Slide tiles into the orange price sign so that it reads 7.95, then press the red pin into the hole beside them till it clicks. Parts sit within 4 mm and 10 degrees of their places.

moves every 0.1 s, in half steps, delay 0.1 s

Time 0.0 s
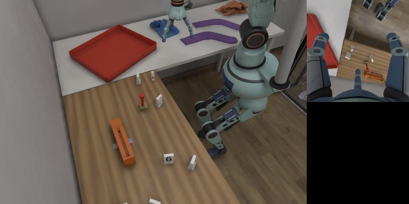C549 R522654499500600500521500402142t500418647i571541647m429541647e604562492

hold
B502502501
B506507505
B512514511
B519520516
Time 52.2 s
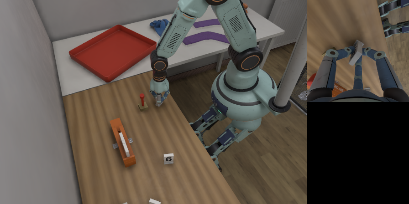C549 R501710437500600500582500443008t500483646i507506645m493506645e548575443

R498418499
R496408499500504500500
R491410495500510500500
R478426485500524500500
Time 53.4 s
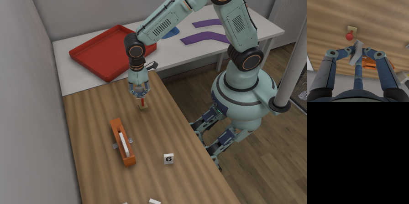C549 R477682422500600501502501400008t500483646i507506645m494506645e550574440

R431500457499578502500
R431500457499578502500
R433502458500578500500
R436502461499574502500
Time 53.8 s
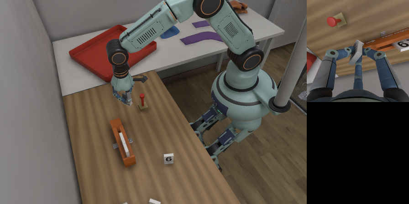C549 R462682413500600501446501416008t500483646i507506645m494506645e539583436

R439504462499570502500
R449516466497560501500
R460534470499548502500
R477552476499532502500
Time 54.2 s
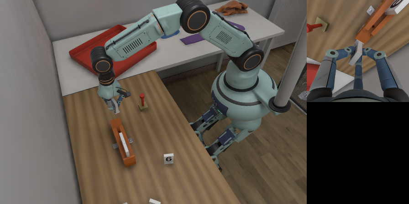C549 R449685404500600500413500451008t500483646i507506645m494506645e528594431

R491560484500516500500
R497548490
R500530496
R503514499499500502500
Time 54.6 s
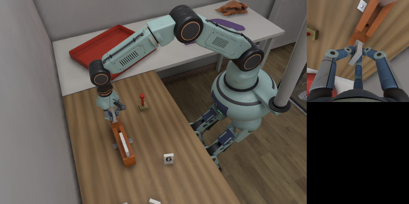C549 R447696401501600501408501461008t500483646i507506645m494506645e523602428

hold
hold
hold
hold
R498506499501500492500
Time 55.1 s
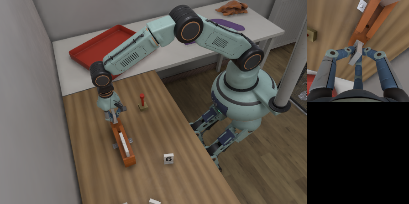C549 R447697401500600500408500462008t500483646i507506645m494506645e523602428

R499512497503498486500
R500516496504498489500
R504512491
R510506480
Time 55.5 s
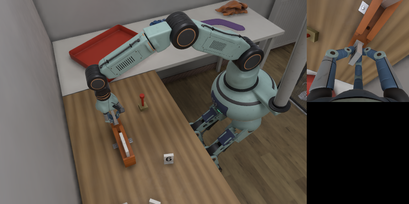C549 R448699400507600502408508461008t500483646i507506645m494506645e520607426

R512502473
R510498474498500499500
R508496478494500498500
R508496478
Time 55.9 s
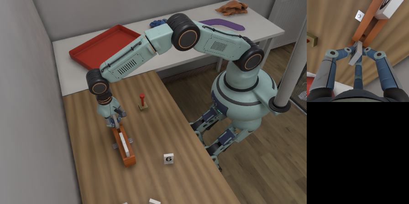C549 R450699395508600501408508461008t500483646i507506645m494506645e521607424

R512498473
R515500467504500501500
R513500464506500502500
R513500464506500502500
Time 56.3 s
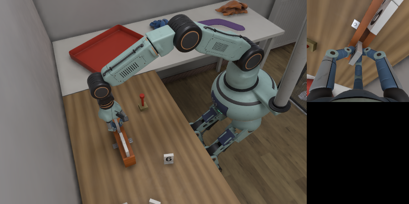C549 R453699389507600502408508461008t500483647i507506645m493506645e522607422

R515500467
R512500473
R508500478
R506500485
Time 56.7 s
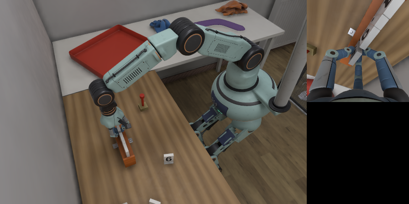C549 R455699382507600504408508461008t500483647i507506645m493506645e523607418

R504500491
hold
Rm508493494
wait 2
Rt500505498i496497498m504496498
Rt500499500i500499500m500500501
Rt500498500i502501500m498501500
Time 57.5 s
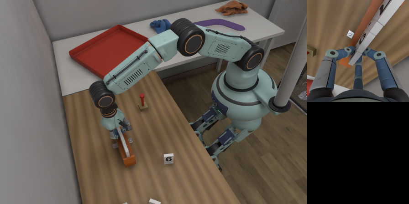C549 R456699381507600504408508461008t500483647i506507645m493507646e524608417

Rt500496500i504502500m497502500
Rt500491499i513506500m487507499
Rt500490499i514506501m486506500
Rt500497500m489504501
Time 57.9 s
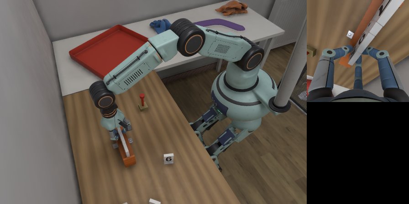C549 R456699380507600504408508461024t500475646i514510645m486511645e524608417

Ri505502501
R500492500i502500501
R500476500
R501454503
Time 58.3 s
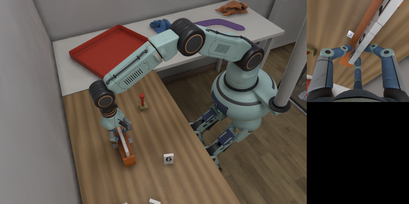C549 R456698380507600504408508461036t500474647i522513646m478513646e524608417

R502428505500496500500
R507420515498486499500
R515432533497470501500
R523456553496456500500
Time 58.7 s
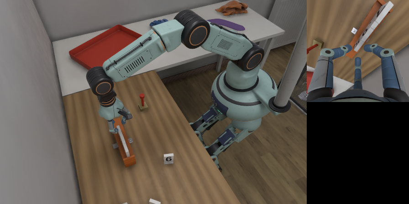C549 R457683383506600503412507454036t500474647i522513646m478513646e527601419

R530480567496444500500
R534494575496436500500
R536498580496432500500
R537500582497428501500
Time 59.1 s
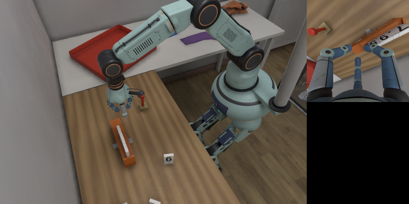C549 R464679398504600502440504420036t500474647i522513646m478513646e535588428

R539500583497428501500
R537500582497428501500
R537500582497428501500
R535498577499432502500
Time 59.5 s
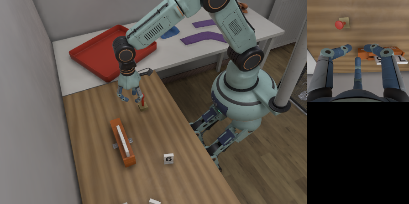C549 R472679416502600500490500401036t500474647i522513646m478513646e544578437

R530498567500440500500
R524510554500452500500
R519526541502462501500
R511532528502476501500
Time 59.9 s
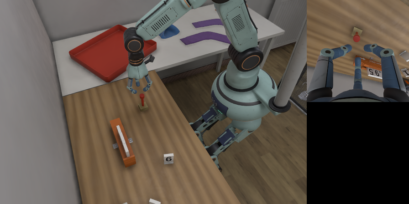C549 R478681430500600500531500405036t500474647i522513646m478513646e551573442

R506530513500488500500
R501520503
R500508500
hold
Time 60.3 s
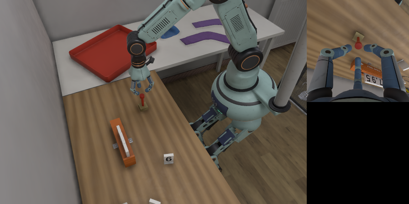C549 R479686433500600500539500408036t500474647i522513646m478513646e549574443

hold
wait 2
R500510500
R500522500
R501534498
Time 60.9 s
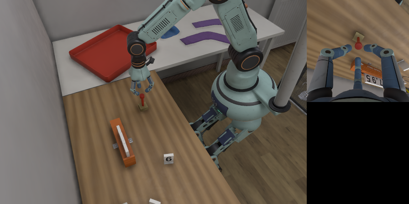C549 R479688433500600500539500408036t500474647i522513646m478513646e548575443

R501542498
R500534500
R500520500
R500508500
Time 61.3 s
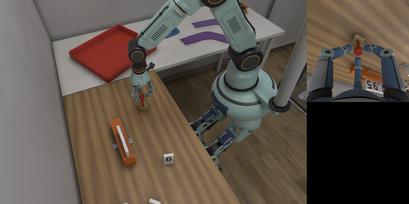C549 R479695433500600500539500408036t500474647i522513646m478513646e545577442

R500504500
hold
hold
Rt500505500i496498500m504498500
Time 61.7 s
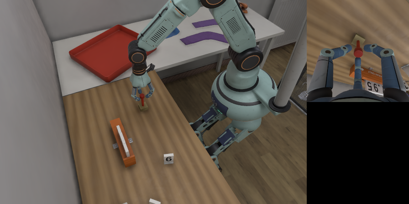C549 R479696433500600500539500408036t500474647i522513646m478513646e544577442

hold
Rt500505500i496498500m504498500
Rt500505500i496497500m504497500
Rt500505500i496497500m504497500
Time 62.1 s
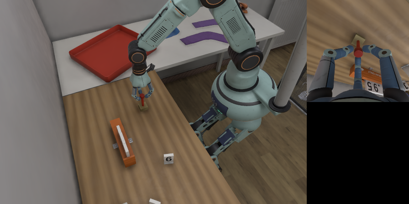C549 R479696433500600500539500408026t500480647i518511647m482511647e544577442

Rt500505500i496497500m504497500
Rt500501499i498499499m501499499
Rt500507496i490495495m510495495
R500500500t500514492i482490489m518490489
Rt500518491i478487486m522487486
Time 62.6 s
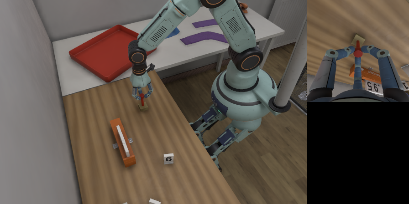C549 R479696433500600500539500408019t500483646i515509646m484509646e544577442

R500496500
R500484500
R498466499
R492440488i479488487
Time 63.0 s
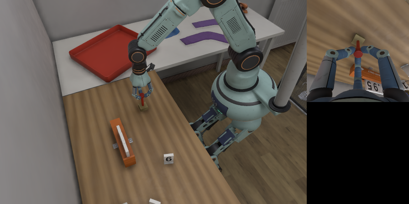C549 R479695433500600500539500408017t500484646i515508646m485509646e545577442

R482424474
R467438451
R450464428
R436484408
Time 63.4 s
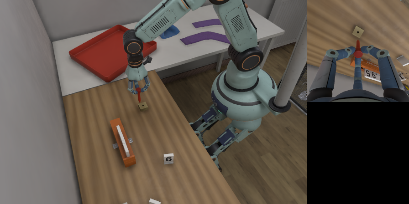C549 R475681427500600500539500408017t500484646i515508646m485509646e549575441

R429492394
R431496395
R439498407
R452502424
